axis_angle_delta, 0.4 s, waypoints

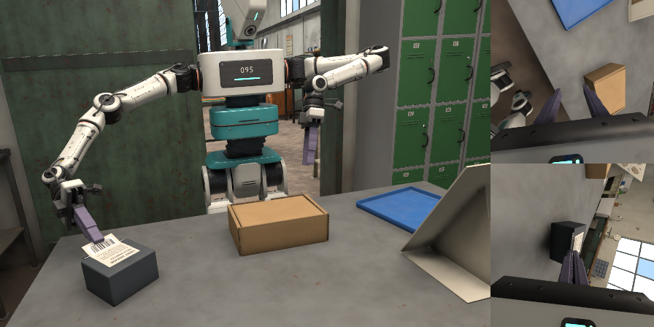R 624 -500 89, 78 48 -40, 31 26 91, 2. L 410 130 151, 30 -24 -92, 93 -16 34, 55. Base. Camera 1388 -295 460, -94 20 -28, 23 97 -6

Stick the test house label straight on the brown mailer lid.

right gripper: 0.0
left position: 0.0 0.0 0.0
base: 0.0 0.0 0.0
